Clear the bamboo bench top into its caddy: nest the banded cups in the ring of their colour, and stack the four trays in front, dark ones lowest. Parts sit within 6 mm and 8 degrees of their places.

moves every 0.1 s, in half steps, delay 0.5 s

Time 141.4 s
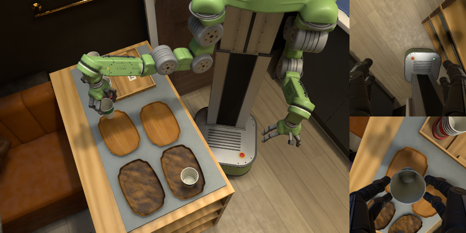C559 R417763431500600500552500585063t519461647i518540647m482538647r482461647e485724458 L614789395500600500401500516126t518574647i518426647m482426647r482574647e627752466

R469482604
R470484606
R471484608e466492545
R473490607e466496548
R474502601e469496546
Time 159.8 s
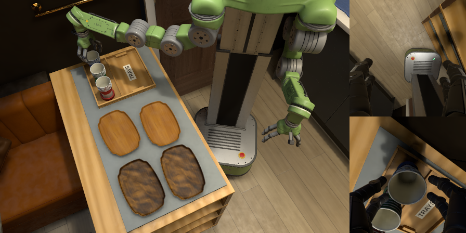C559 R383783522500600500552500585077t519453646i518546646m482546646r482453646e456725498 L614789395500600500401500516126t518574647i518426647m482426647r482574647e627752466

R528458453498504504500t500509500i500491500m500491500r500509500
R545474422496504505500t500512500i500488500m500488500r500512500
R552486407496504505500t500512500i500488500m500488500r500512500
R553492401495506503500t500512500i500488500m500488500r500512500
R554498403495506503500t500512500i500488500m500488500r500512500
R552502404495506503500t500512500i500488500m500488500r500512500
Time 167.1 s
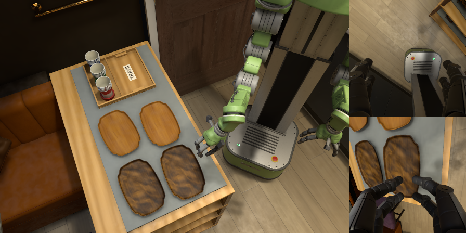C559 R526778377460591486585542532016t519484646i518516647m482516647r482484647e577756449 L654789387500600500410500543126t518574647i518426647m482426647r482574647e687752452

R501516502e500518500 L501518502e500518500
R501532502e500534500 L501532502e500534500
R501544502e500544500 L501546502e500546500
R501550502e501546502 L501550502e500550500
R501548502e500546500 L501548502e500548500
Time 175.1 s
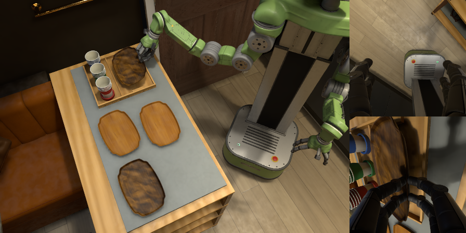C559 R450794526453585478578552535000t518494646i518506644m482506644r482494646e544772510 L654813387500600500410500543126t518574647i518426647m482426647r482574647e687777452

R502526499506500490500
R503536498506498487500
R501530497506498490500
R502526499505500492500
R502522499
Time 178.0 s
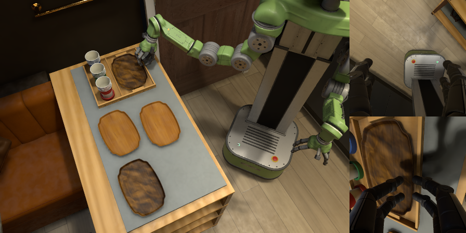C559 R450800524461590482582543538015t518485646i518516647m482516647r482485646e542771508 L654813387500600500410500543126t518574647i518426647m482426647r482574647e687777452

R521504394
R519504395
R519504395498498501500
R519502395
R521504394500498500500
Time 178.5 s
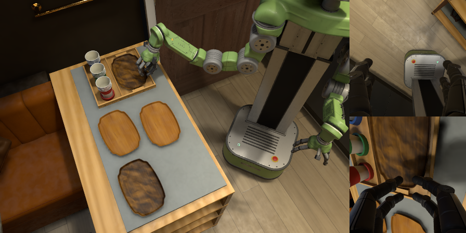C559 R455795499461590482581543539016t518484646i518516646m482516646r482484646e546775497 L654813387500600500410500543126t518574647i518426647m482426647r482574647e687777452

R521502394
R521502394499498498500
R520502397
R519502395498498501500
R519502395
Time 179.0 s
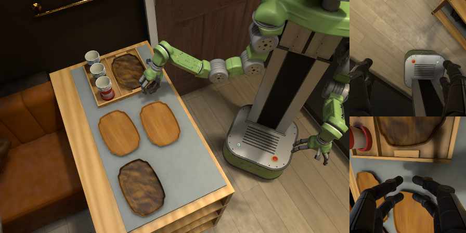C559 R460797470461590481581543540016t518484646i518516646m482516646r482484646e551779485 L654813387500600500410500543126t518574647i518426647m482426647r482574647e687777452

R522502396498498501500
R520502397
R519504395
R521502394500498500500
R521502394
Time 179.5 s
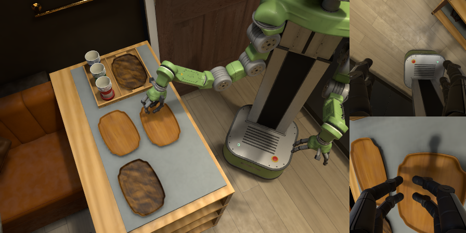C559 R465798441462591481581542541016t518484646i518516646m482516646r482484646e552779473 L654813387500600500410500543126t518574647i518426647m482426647r482574647e687777452

R519502395498498501500
R520502397
R522502396498498501500
R521502394
R520502397497498499500
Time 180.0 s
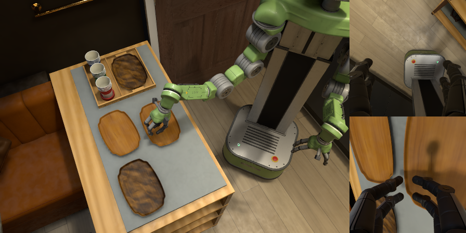C559 R470799412462591481580542542016t518484646i518516646m482516646r482484646e552777461 L654813387500600500410500543126t518574647i518426647m482426647r482574647e687777452

R520502397
R517502411498498501500
R513500432
R509498460
R504496486
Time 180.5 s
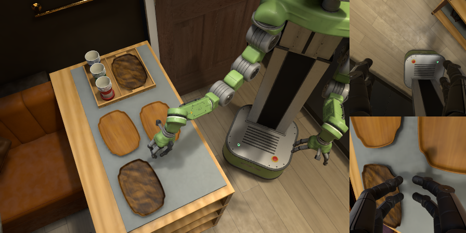C559 R475801383462591481580542543016t518484646i518516646m482516646r482484646e551771445 L654813387500600500410500543126t518574647i518426647m482426647r482574647e687777452

R500498500
hold
R501498502
R497506499
R492520498
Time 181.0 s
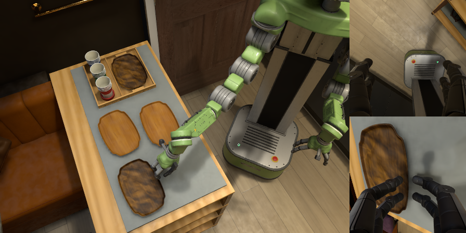C559 R479802361463591480579542544016t518484646i518516646m482516646r482484646e550762433 L654814387500600500410500543126t518574647i518426647m482426647r482574647e687777452

R488530495500502500500
R488530495
R489524497
R492520498
R496512500
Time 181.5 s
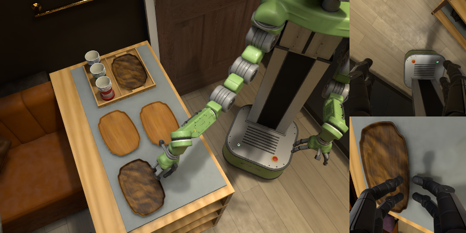C559 R479802361462590480579543544016t518484646i518516646m482516646r482484646e550762432 L654813387500600500410500543126t518574647i518426647m482426647r482574647e687777452

hold
R501502502i500500501m500500501
Rt500502500i500499501m500499501r500502500
Rt500505500i500497501m500497501r500504500
Ri500496500m500496500
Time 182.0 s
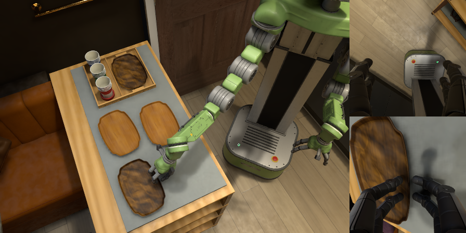C559 R475810359462591480580542543016t518484646i518516646m482516646r482484646e548761431 L654814387500600500410500543126t518574647i518426647m482426647r482574647e687777452

Rt500505500i500496500m500496500r500504500
Rt500505500i500496500m500496500r500504500
Rt500505500i500496500m500496500r500504500
Rt500505500i500496500m500496500r500504500
Rt501500500i500496500m500499500r500504500
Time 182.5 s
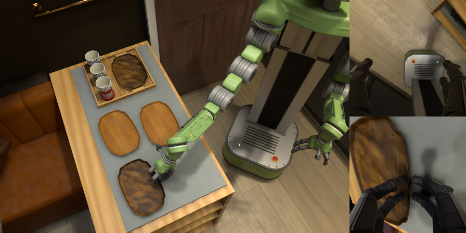C559 R475810359462590480580543543011t518487646i518514646m482514646r482486646e548761431 L654814387500600500410500543126t518574647i518426647m482426647r482574647e687777452

Rt500499500i500501500m500501500r500504500
Rt500507497i500492497m500492497r500507497
Rt500518491i500478488m500477488r500521488
Rt500526484i500465477m500465477r500533477
Rt500528482i500462473m500462473r500536474
Rt500527483r500535475
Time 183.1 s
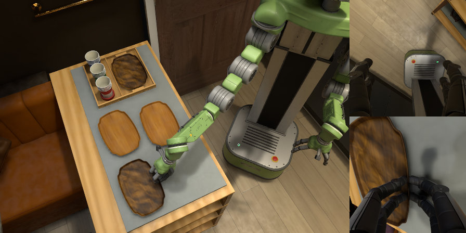C559 R475811359462590480580543543001t519492647i518509647m482509647r482492647e548761431 L654813387500600500410500543126t518574647i518426647m482426647r482574647e687777452

Rt500526483m500463474
hold
hold
hold
hold
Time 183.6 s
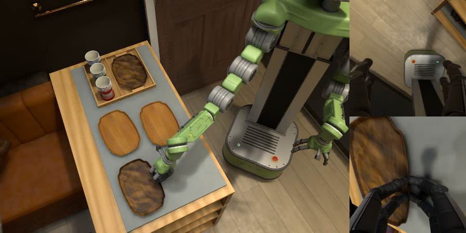C559 R475811359462590480580543543000t519496646i518508646m482507646r482495645e548761431 L654814387500600500410500543126t518574647i518426647m482426647r482574647e687777452

R503496501
hold
R504496502
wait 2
R501478502
R501456502r500534476
R501430506
R502416520500502500500
R500426551498502501500
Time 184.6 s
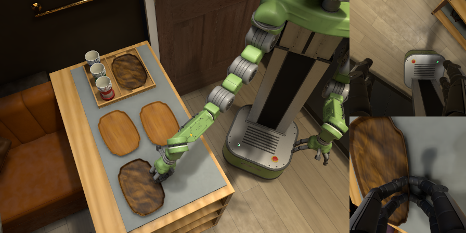C559 R475811359462590480580543543000t519496646i518508646m482507646r482495645e548761431 L654814387500600500410500543126t518574647i518426647m482426647r482574647e687777452

R496448584
R496470603499502503500i500464475m500465476r500536474
R494482608
R495492610499500503500
R494494608499500503500
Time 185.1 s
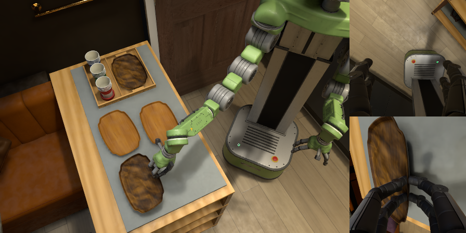C559 R475796362462590480580543542000t519495646i518507645m482506645r482494646e547758432 L654814387500600500410500543126t518574647i518426647m482426647r482574647e687777452

R496498607
R495498610501502502500
R495498610499502503500
R493496609499502503500
R493496609
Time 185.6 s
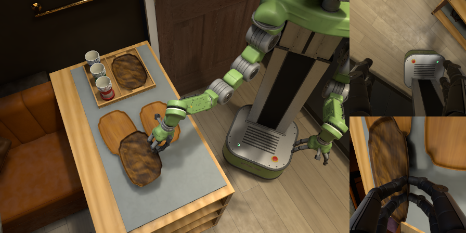C559 R473790390461589479579545541000t519495646i518507645m482506645r482494646e549768447 L654813387500600500410500543126t518574647i518426647m482426647r482574647e687777452

R492498607499502503500
R490498608500502504500
R490498608
R489496607
R487496608499502503500
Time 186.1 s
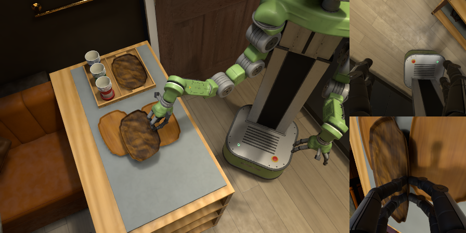C559 R471790418459589478579546540000t519495646i518507645m482506645r482494646e553776463 L654813387500600500410500543126t518574647i518426647m482426647r482574647e687777452

R486496606
R488496605499502503500t500528482m500466477
R485496604
R483496605500500504500
R483496605
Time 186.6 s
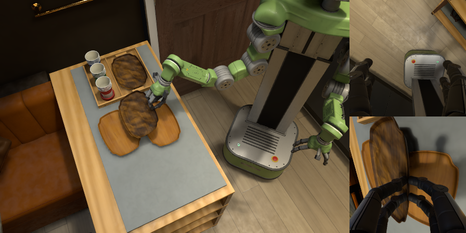C559 R468790448457588478579548539000t519495646i518507645m482506645r482494646e555779476 L654813387500600500410500543126t518574647i518426647m482426647r482574647e687777452

R482496603499502503500
R481496605
R479496606499502505500
R478494604
R477494602
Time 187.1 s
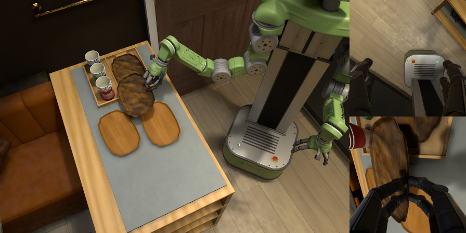C559 R463790476456587478578550538000t519495646i518507645m482506645r482494646e554779487 L654813387500600500410500543126t518574647i518426647m482426647r482574647e687777452

R476496600499502503500
R475496596t500528481i500465476r500536473
R479494578500502504500
R486494555
R496496528
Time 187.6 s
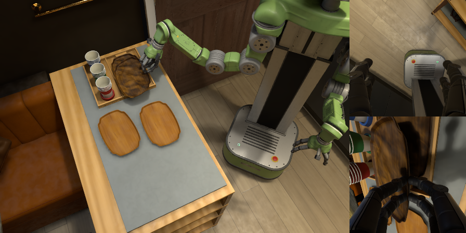C559 R456789504454586477577551537000t519495646i518507645m482506645r482494646e549776499 L654813387500600500410500543126t518574647i518426647m482426647r482574647e687777452

hold
hold
hold
hold
hold
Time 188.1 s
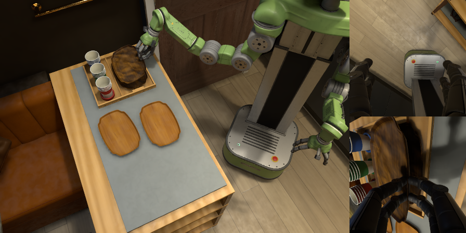C559 R450789525453585477577553536000t519495646i518507645m482506645r482494646e543770510 L654813387500600500410500543126t518574647i518426647m482426647r482574647e687777452

R502498499
hold
R502496499499500503500
R502496499
hold
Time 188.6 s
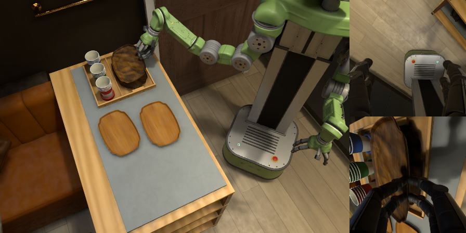C559 R450789525452585478577553536000t519495646i518507645m482506645r482494646e543770511 L654813387500600500410500543126t518574647i518426647m482426647r482574647e687777452

hold
R503516501501500497500
R502536499504500491500
R502546499505498488500t500529480i500465477m500467478r500537473
R502542499506498490500
R502534499505498492500
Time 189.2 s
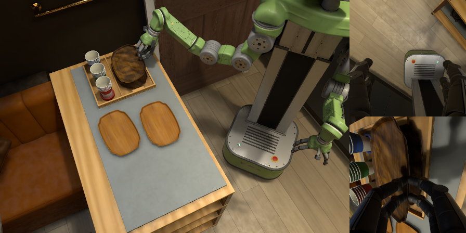C559 R450789525452585478577553536000t519495646i518507645m482506645r482494646e543770511 L654813387500600500410500543126t518574647i518426647m482426647r482574647e687777452

R502524499503500493500
R503522501
R503522501t500522486i500472484m500473484r500529481
R502514499t500508496i500489495m500490495r500511495
Rt500499500i500499500m500499500r500499500
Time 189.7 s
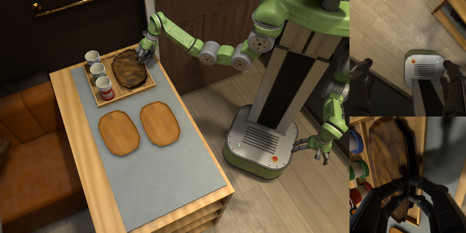C559 R450799525459589480580545538000t519495646i518507645m482506645r482494646e542771510 L654813387500600500410500543126t518574647i518426647m482426647r482574647e687777452

Rt500498500i500501499m500500499r500498500
Rt500498500i500501499m500501499r500498500
Rt500498499i500501499m500501499r500498499
Rt500494500i500505500m500505500r500495500
Rt500493500i500507500m500507500r500494500
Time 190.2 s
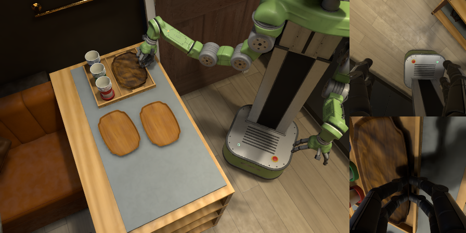C559 R450805525462590481582543539000t519495646i518508646m482507646r482494646e542772509 L654813387500600500410500543126t518574647i518426647m482426647r482574647e687777452

Ri500506501m500506501r500495501
R503498501i500503501m500503501
Ri500502501m500501501
Ri500502501
Rm500501501
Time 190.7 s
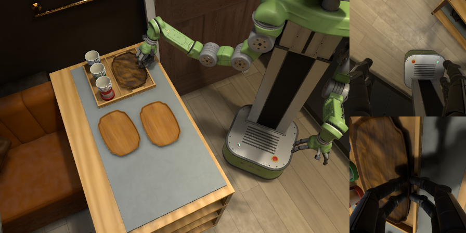C559 R450805525462590481582543539007t519489646i518512645m482511645r482489646e542772509 L654813387500600500410500543126t518574647i518426647m482426647r482574647e687777452

Ri500503501
Ri500503502
R502496499i500504502m500502501
R502480499
R504462495t500499500i500505501r500498500
R514452473i500501500
R527458444i500498499
R539472421
R545488408
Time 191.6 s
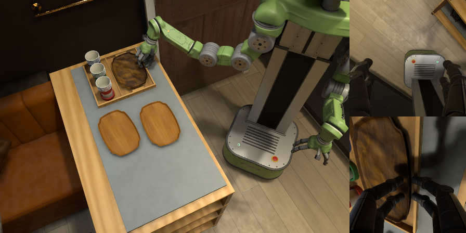C559 R450805525462591481582543539014t519485646i518515646m482515647r482486646e542772509 L654813387500600500410500543126t518574647i518426647m482426647r482574647e687777452

R547498402
R547502402499502498500i500499500
R547504402
R549506401
R547504402
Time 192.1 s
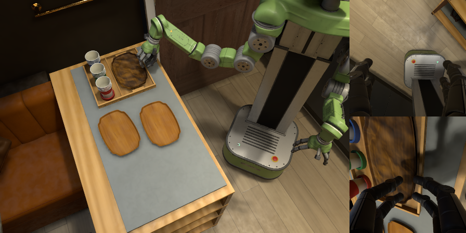C559 R455795514461590482582543539017t519484646i518517647m482516647r482484647e545773504 L654813387500600500410500543126t518574647i518426647m482426647r482574647e687777452

R547504402
R548504404500502500500
R548506404
R548504404
R548504404
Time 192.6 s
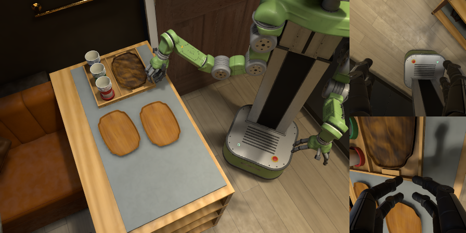C559 R468796488461591482582543538016t519484646i518516647m482516647r482484647e557780492 L654813387500600500410500543126t518574647i518426647m482426647r482574647e687777452

R548504404
R548504404499500498500
R548504404
R546504405497502499500
R546504405
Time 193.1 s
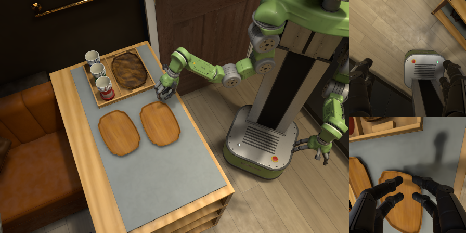C559 R480798462461590483583543537016t519484646i518516647m482516647r482484647e567785483 L654813387500600500410500543126t518574647i518426647m482426647r482574647e687777452

R548504404
R546504405
R545504411
R536504427
R526502450
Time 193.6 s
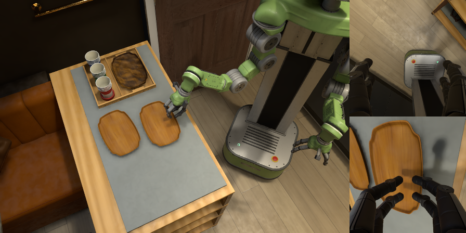C559 R493799435461591483583542536016t519484646i518516647m482516647r482484647e573787476 L654814387500600500410500543126t518574647i518426647m482426647r482574647e687777452

R514500476500500500500 L501498502
hold
R501498502
hold
hold
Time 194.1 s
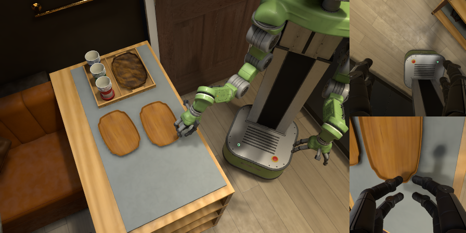C559 R505801411461591483583542536016t519484646i518516647m482516647r482484647e574786467 L654814387500600500410500543126t518574647i518426647m482426647r482574647e687777452

hold
hold
R500498504
hold
hold
